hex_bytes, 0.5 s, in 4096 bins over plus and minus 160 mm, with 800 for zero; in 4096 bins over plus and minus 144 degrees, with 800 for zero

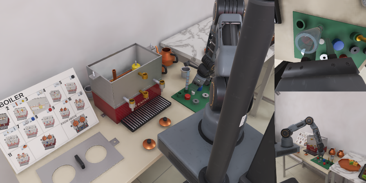R 274 812 1017, -30 94 16, 46 0 89, 31. Base. Camera 1604, -3 63 77, 100 5 0

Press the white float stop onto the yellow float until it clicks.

78280C968800800800AC5800800800
